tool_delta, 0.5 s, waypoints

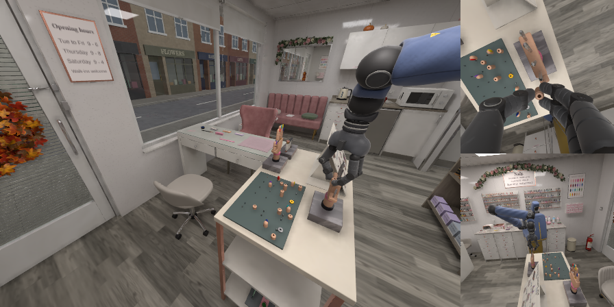R 373 338 450, -1 100 1, 49 1 -87, 6, tips 0 -15 176, 15 13 178, -15 14 178. Camera 1412, 0 47 88, 100 1 0

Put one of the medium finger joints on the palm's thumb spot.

R510514507499500500494t500503499i500498499m500498500
